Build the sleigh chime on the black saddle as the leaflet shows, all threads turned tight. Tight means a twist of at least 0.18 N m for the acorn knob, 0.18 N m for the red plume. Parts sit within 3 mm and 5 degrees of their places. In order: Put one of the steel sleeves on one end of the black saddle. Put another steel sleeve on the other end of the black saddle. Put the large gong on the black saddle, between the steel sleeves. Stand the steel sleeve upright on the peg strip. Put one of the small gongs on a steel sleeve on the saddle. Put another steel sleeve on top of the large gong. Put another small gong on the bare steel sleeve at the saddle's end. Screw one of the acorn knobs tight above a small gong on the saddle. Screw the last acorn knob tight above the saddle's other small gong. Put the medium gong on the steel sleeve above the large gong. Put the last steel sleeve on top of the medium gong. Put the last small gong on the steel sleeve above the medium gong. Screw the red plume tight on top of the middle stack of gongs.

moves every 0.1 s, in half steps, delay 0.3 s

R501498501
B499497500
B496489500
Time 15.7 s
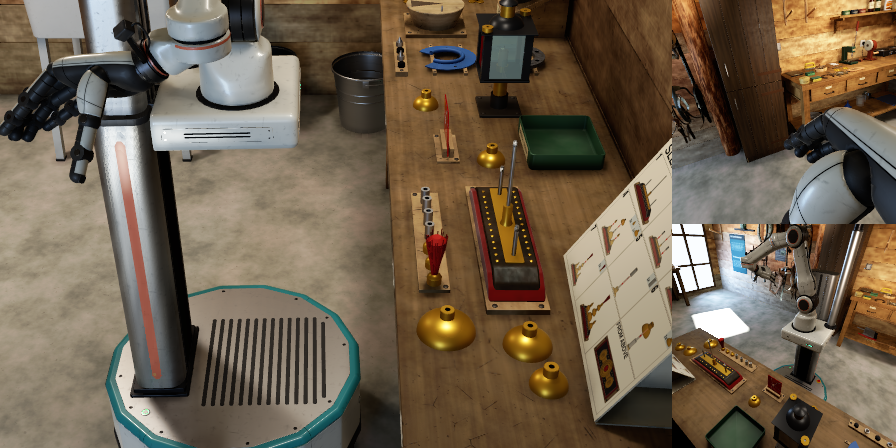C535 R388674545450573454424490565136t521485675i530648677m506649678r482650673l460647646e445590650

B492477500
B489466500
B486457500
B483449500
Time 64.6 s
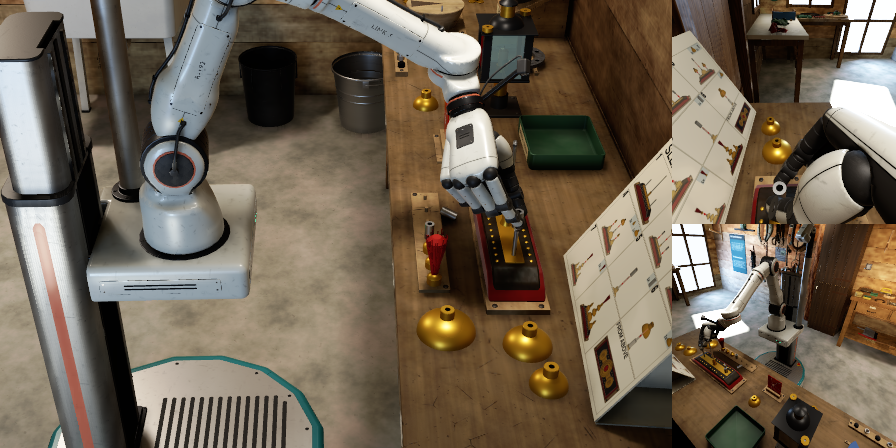C535 R572729579551585484466502406004t522547676i523580678m509564589r486561579l469559572e455630612

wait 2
Rt503515496i502487496
R499508499
R499526499
R497544500
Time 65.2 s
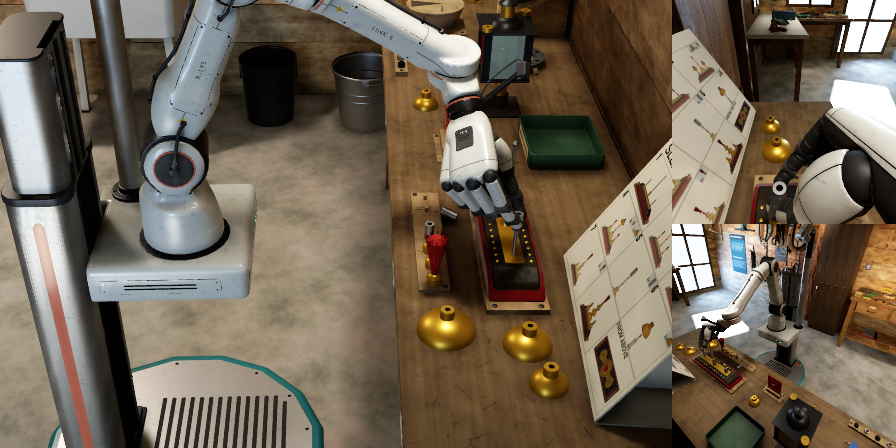C535 R572730579551585484466502406004t522547676i523580678m509564589r486561579l469559572e455630612

R497556500
R499552499
R499538499
R497518500
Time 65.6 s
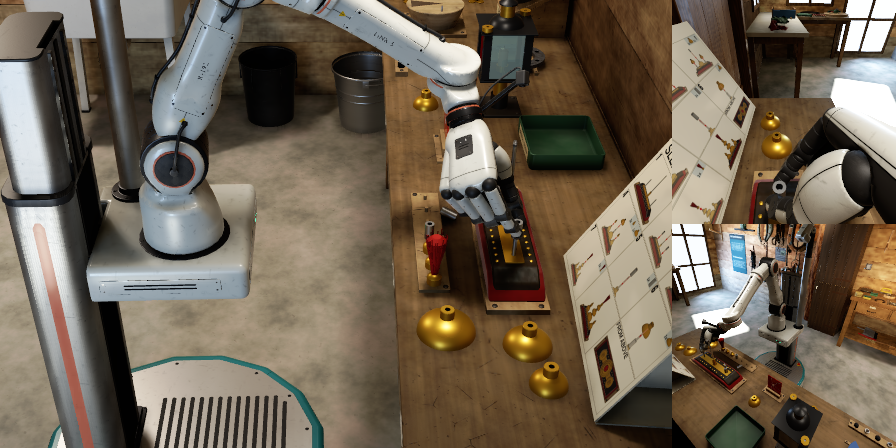C535 R572736579551585484466502406003t523548676i523581678m509564589r486561579l469559572e458631612

R497506500t501514496i502486495
hold
hold
Rt500507498i501493498
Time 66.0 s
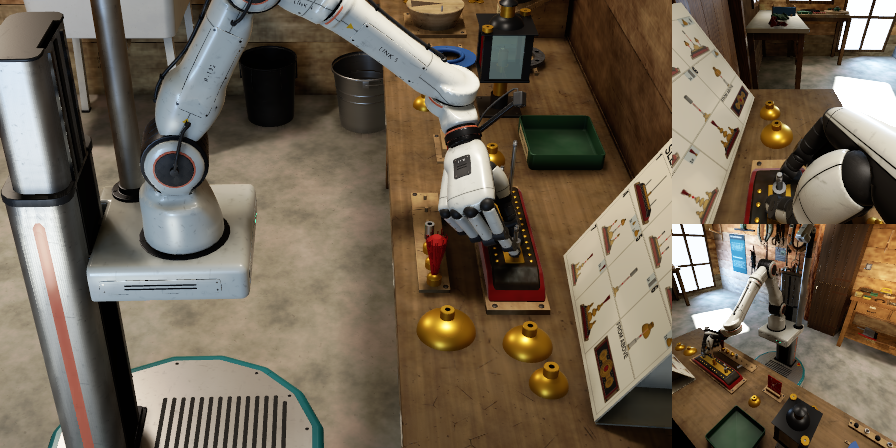C535 R572744579551584483466502406003t523548676i523580678m509564589r486561579l469559572e462633613

R496500498t500501500i500501500
R496498498t500499500
R494494500t500499500i500502500
R489484502t500498500i500502500
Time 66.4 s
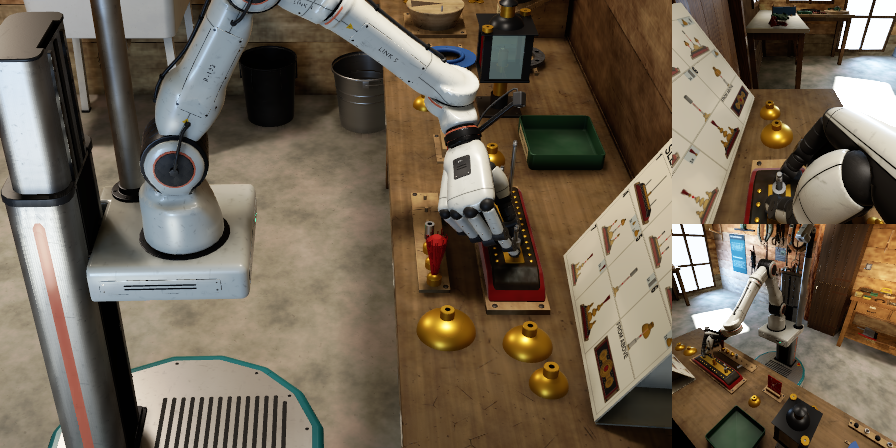C535 R572744579551584483466502406004t523547676i523580678m509564589r486561579l469559572e462633613

R481468504t500498500i499503500
R469450502t500492500i499510500m500497504r500498505l501498504
R462442494500502500500t499488500i498515500m500499505l500498504
R458448476500508500500t499489500i499514500m500499510r500496506l501497508
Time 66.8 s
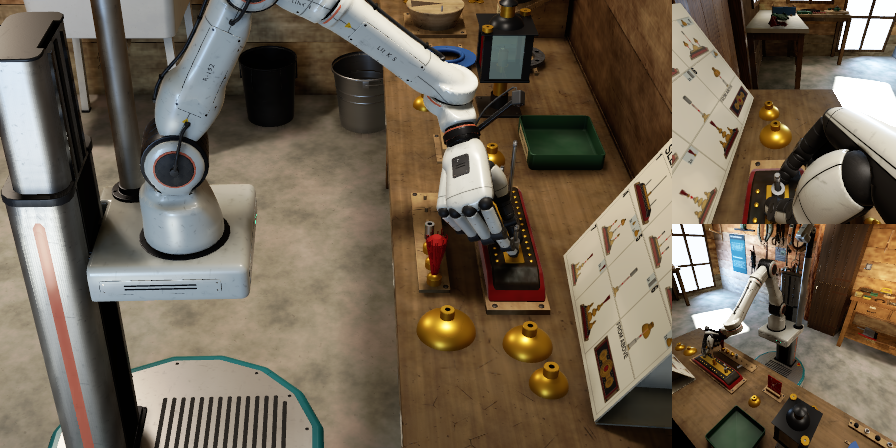C535 R571743580551585484466502406007t523545677i523583678m509564589r486561579l469559572e460633613

R456466453500512500500t499495500r500498507l500499505
R450486434497512500500m500500504r500499506l500500504
R442502426497514500500m500500503r500501505l501500502
R433516428497516500500m500500503r500500503l501500502
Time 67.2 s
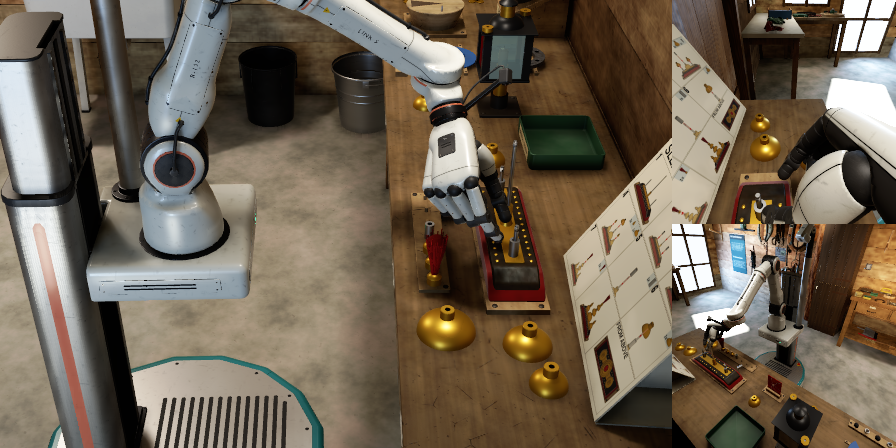C535 R563732578551584482463502407025t522534677i522597678m509562596r486558585l469557577e450628611

R429524435497514500500m500500503r500500503l501500502
R421530445497514500500m499500503l500500502
R421534456497516500500m499500503
R430536469497516500500l501499501
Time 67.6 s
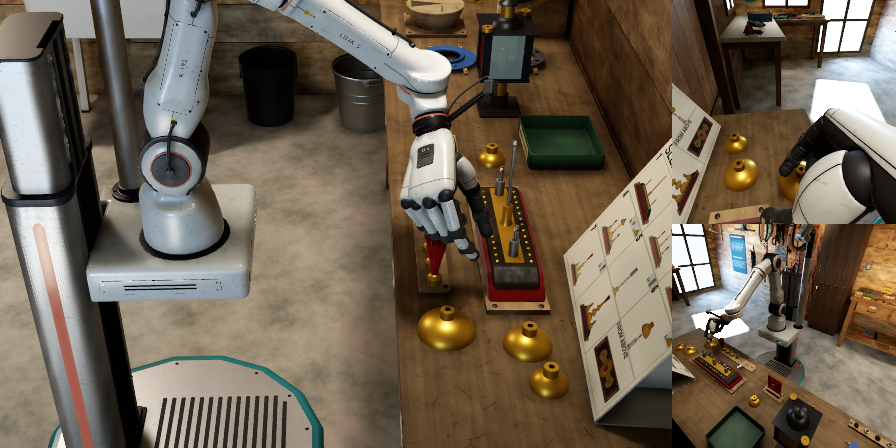C535 R551732563549584477455502411028t521532677i522601678m509562602r486557592l469556582e443626608

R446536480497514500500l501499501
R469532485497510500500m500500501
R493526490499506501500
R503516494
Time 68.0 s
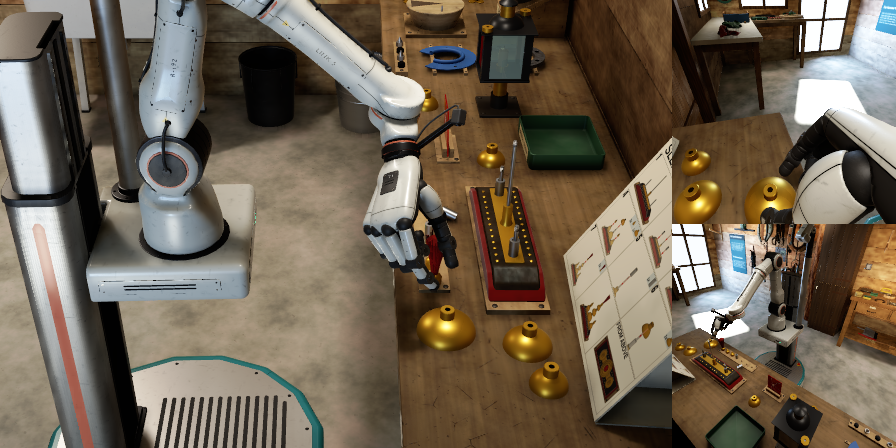C535 R535739553547583471446501416028t521533677i522601678m508562605r486557594l469556584e438625607

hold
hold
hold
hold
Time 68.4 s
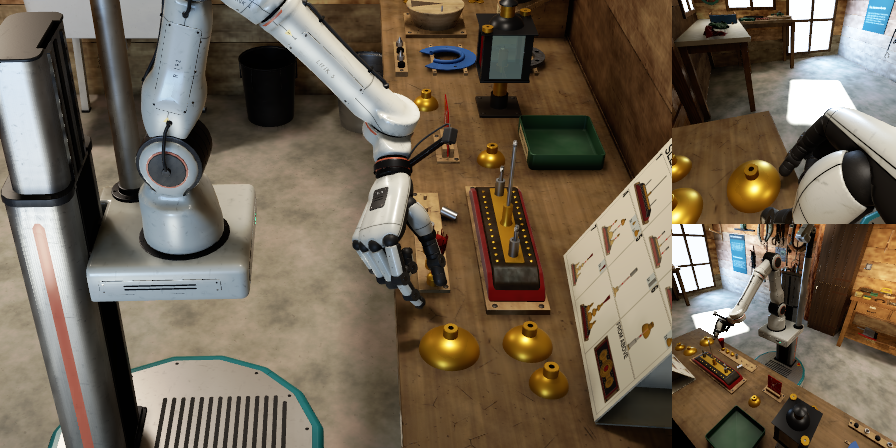C535 R532745550546583468442500419027t521533677i522601678m509561605r486557594l470555585e441626607

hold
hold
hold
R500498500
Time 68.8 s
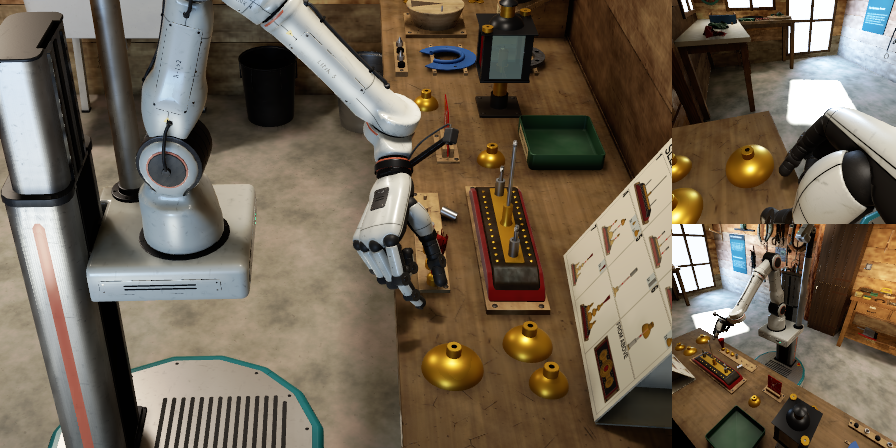C535 R532745550545583468442500419027t521533677i522601678m509561605r486557594l470555585e441626607

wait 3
R499500484500502500500
R500500467499504499500
R499500449499508499500
R500498438499510499500
R500496432499512499500
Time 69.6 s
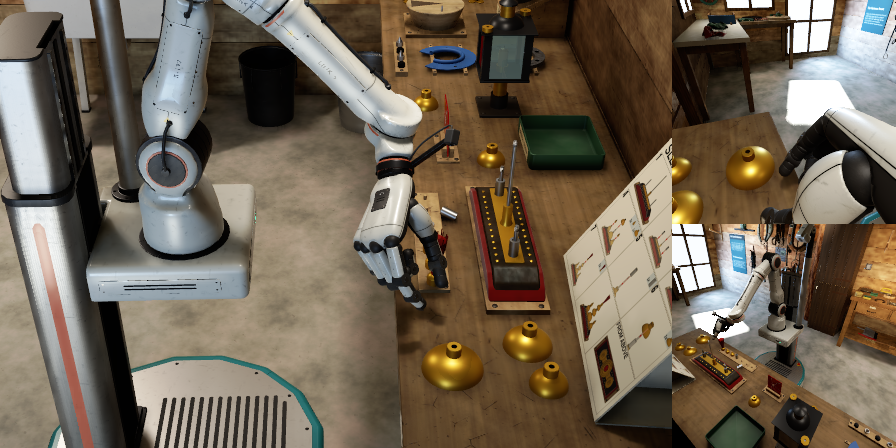C535 R532745548545583467441500419027t521533677i522601678m509561605r486557594l470555585e442626606

R500498438499512499500
R502500452499510499500
R503504468499508499500
R502502485
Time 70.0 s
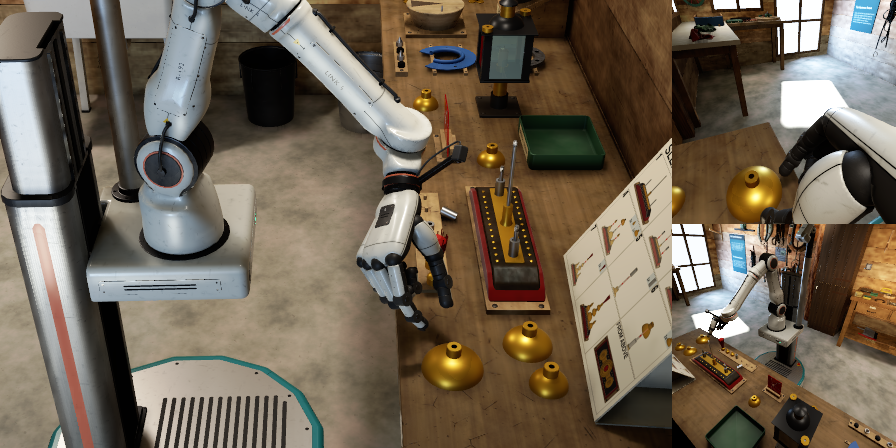C535 R532744534543582463435500424027t521533677i522601678m509561605r486557594l470555585e446627603

R500500494499502501500
hold
hold
R510512490t500504500i500496500
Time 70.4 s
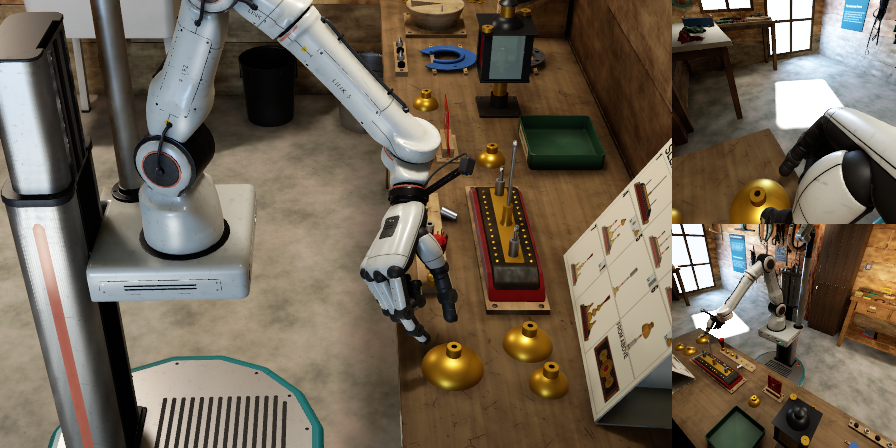C535 R533745528542582461432500427027t521533677i522601678m509561605r486557594l470555585e449628601

R523526478t500506500i500494500
R528532474i500494500
R523526478t500505500i500494500
R513516485t500504500i500494500
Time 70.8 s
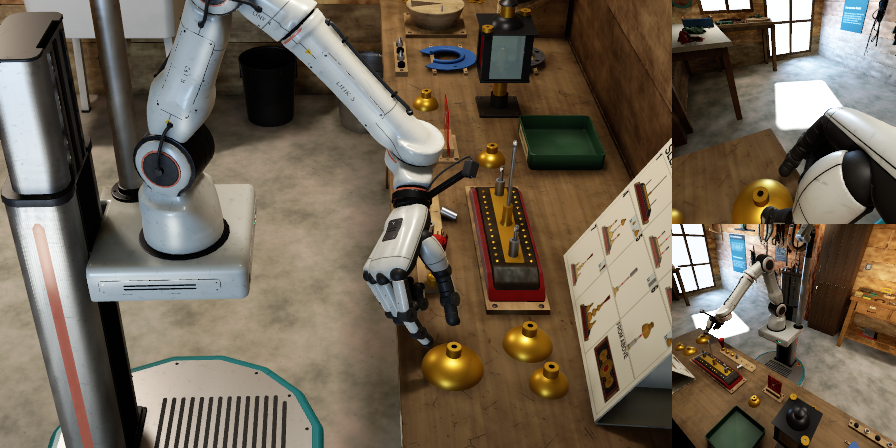C535 R535747527541582461432500427024t522535677i522599678m509561605r486557594l470555585e451629600

R506508492t500505500i500494500
Rt500505500i500493500
R500498500t499500500i500493500
Ri500493499
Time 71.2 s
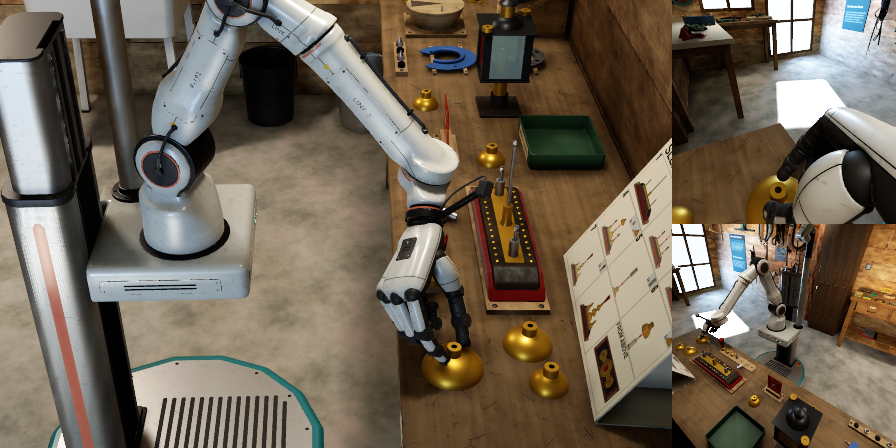C535 R539752522541582461432500427014t522541677i522592679m509561605r486557594l470555585e459633597

R500498500i501492499
R499496501i501493500
Rt500505499i500496499
Rt501512497i501492496m500500496r500501496l500501497
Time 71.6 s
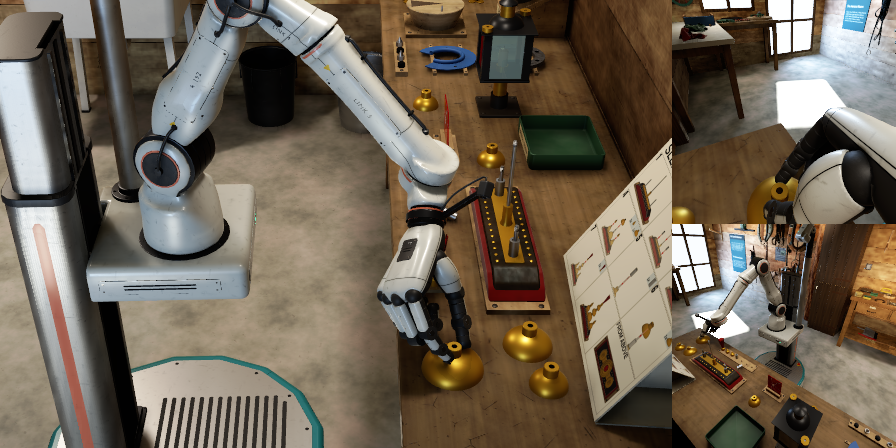C535 R539752522541582461432500427010t521541677i522585679m509562606r486557594l470555585e459633597

Ri501493497m500499495r500500496l501500496
Rt501508498i501494498m500500495r500500496l501501496
Rm500500495r500500496l501501496
R500494500t501509498i501491497m500500496r500500496
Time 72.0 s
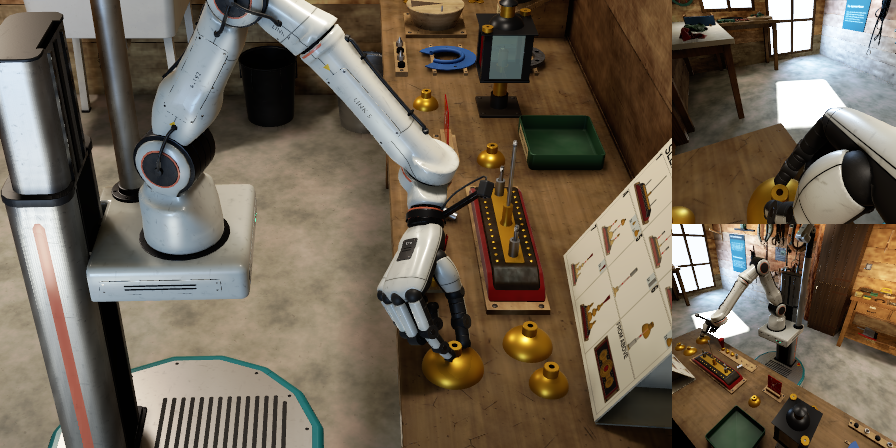C535 R539752522541582461432500427008t521543677i523582678m509562603r486557592l470556583e459633597

R499478501t501508499i501493498m500500496r500501496l500501497
R500460506500498500500t502509498i502491497m500500496r500501496l500501497
R506440521500492500500t502511497i502490496m500500496r500501496l500501497
R514424539499484499500t502507498i501494498m500500496r500501496l500501497
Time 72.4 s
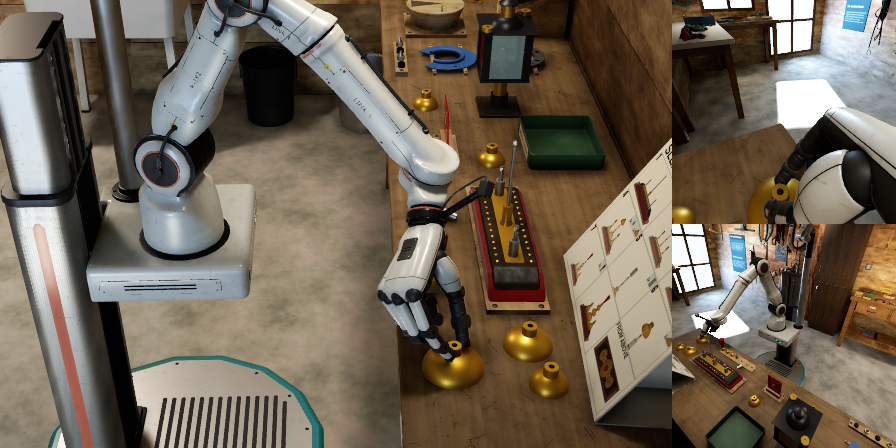C535 R540751522541582461432500427008t521543677i522582678m509562598r486557587l470557578e459633597

R519418556499480499500t502508498i501492498m500500496l500501497
R523424566500480500500t501510498i501491497m500501496r499502498l500501498
R527428570500482500500t501511497i501489496r499502498
R528428572500482500500t502513497i502488496m500501498
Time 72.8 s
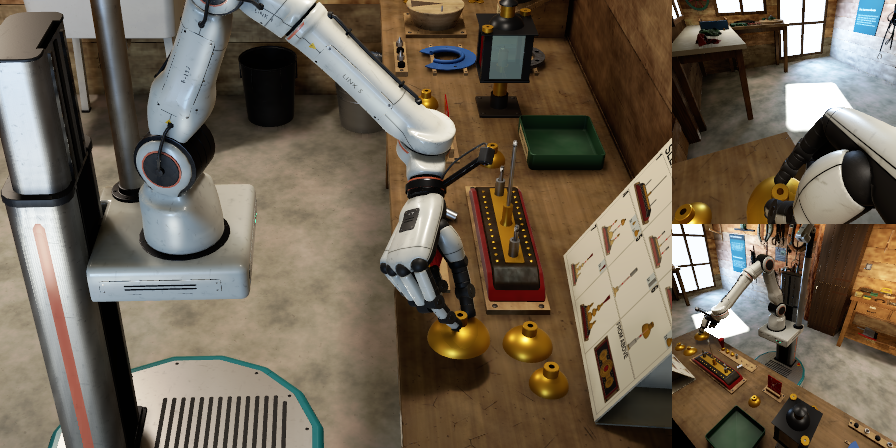C535 R542738528545582464438500422008t521543676i523582678m509562593r486558582l469559574e451629600

R528430572501484499500t502515496i502487495r500502499
R530430573501484499500i502486495
R531434575500484500500
R531434578500482500500
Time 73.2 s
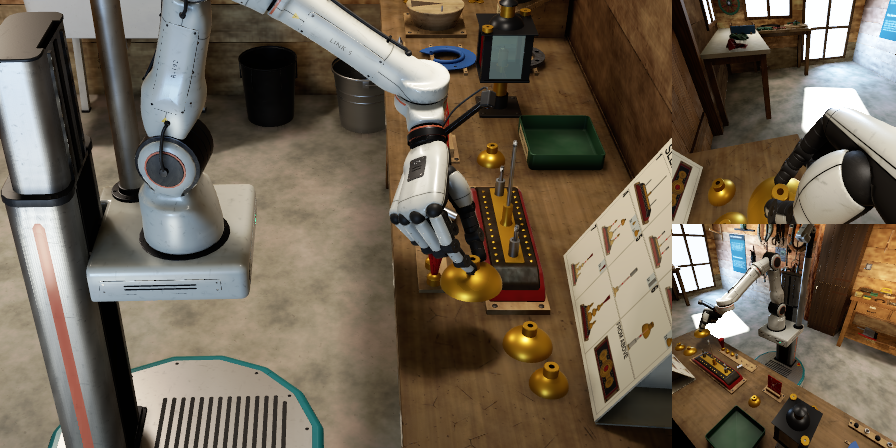C535 R548723544549582470449499414008t521544677i523582678m509564589r486560580l469559572e440626606

R531436575503482500500
R533434576501482499500
R531438578501482499500
R532440579501480499500
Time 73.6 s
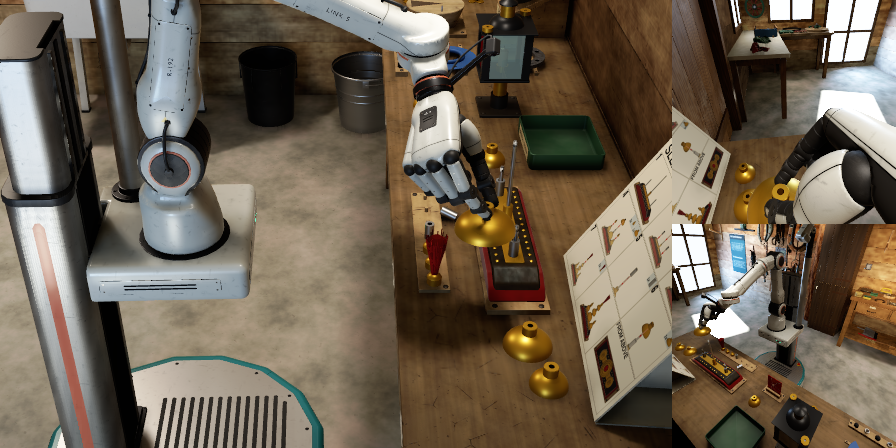C535 R555708561552582476460499409008t521544676i523582678m509564589r486561580l469559572e434625608

R533448576500480500500
R531460572500480500500
R523476557501486499500
R514490539501492499500
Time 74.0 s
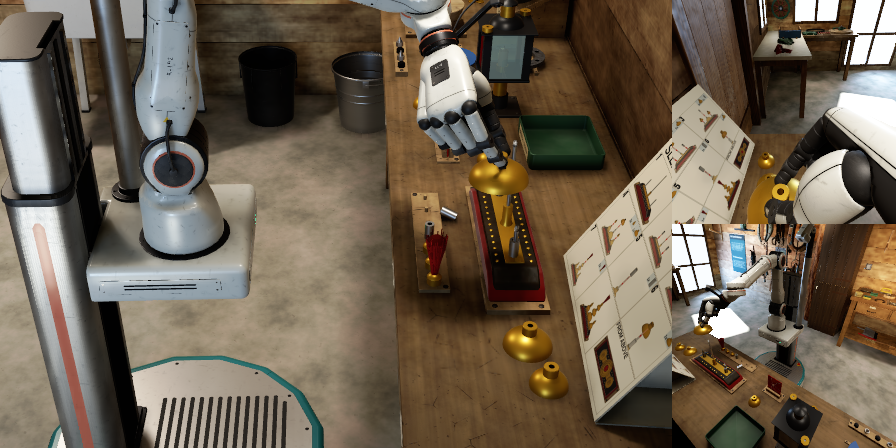C535 R562695578555582483472499404008t521544676i523582678m509564589r486561580l469559572e432625609

R506498519
hold
R499498499
hold
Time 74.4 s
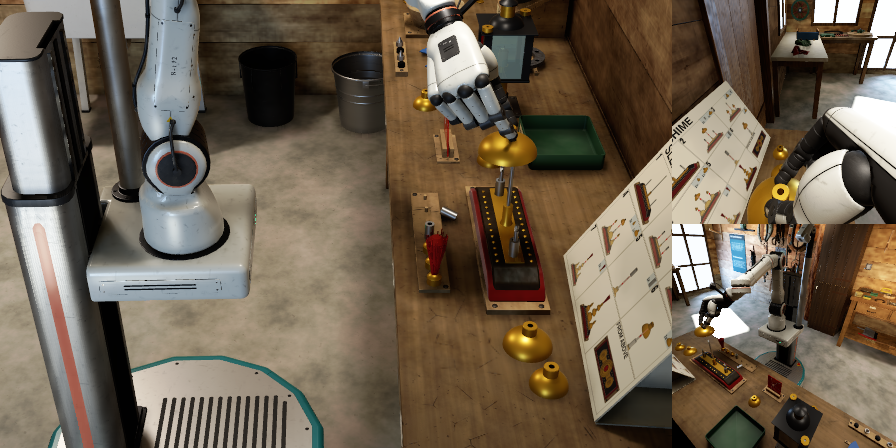C535 R567691590556582488480499402008t521544676i523582678m509564589r486561580l469559572e433625610

hold
hold
R512502530
R525506559503500500500
R525514562503500503500
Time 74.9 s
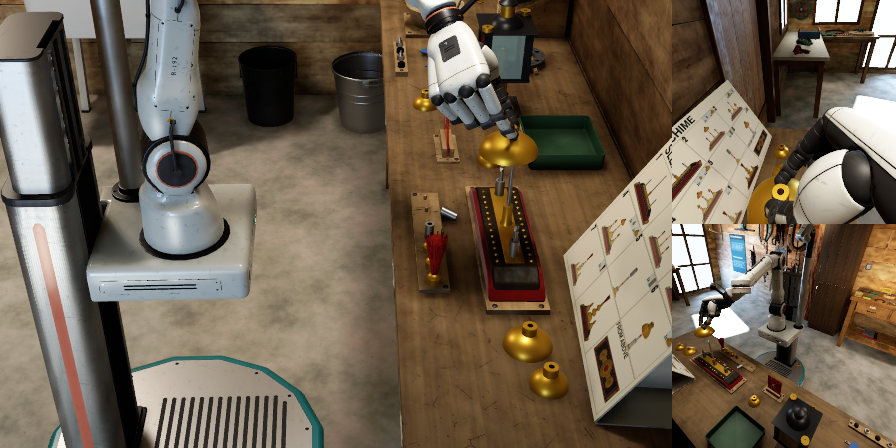C535 R567692590556582488480499402008t521544676i523582678m509564589r486561580l469559572e434625611

R518518546
R512522527
R506522516
R501520507
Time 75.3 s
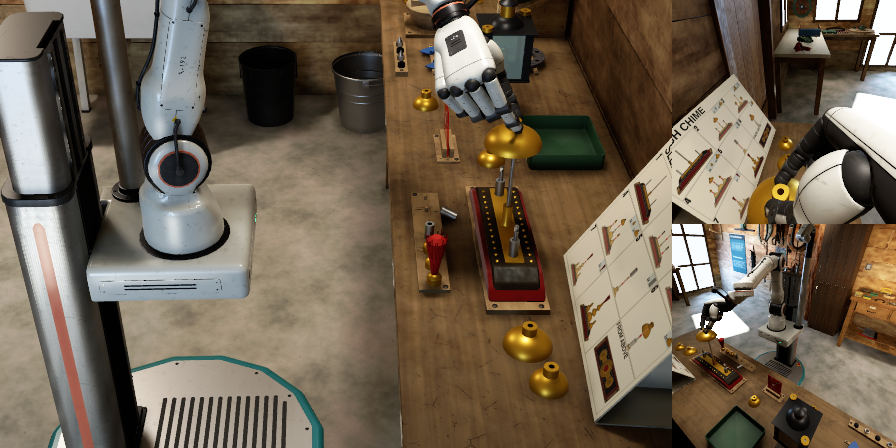C535 R571693599555583489480500402008t521544676i523582678m509564589r486561580l469559572e439626613

R498516504
R497512500
R497506500
R497504497
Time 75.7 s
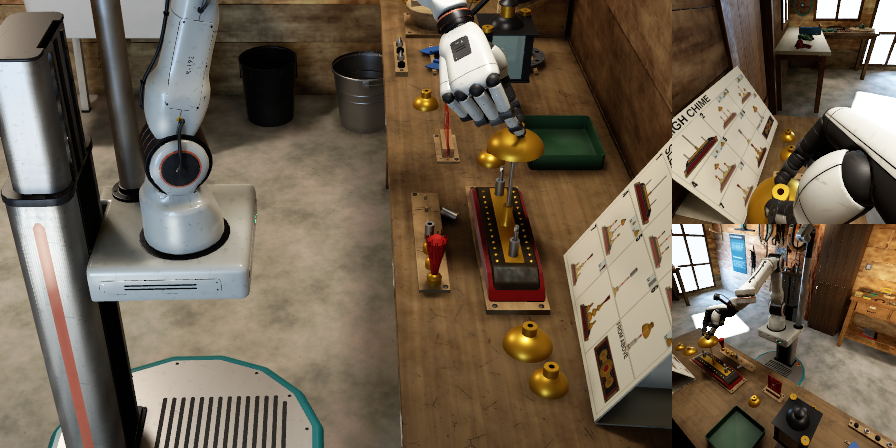C535 R573699604555583489480500402008t521544676i523582678m509564589r486561580l469559572e443627615

R499506499
R499508499
R497508500
hold
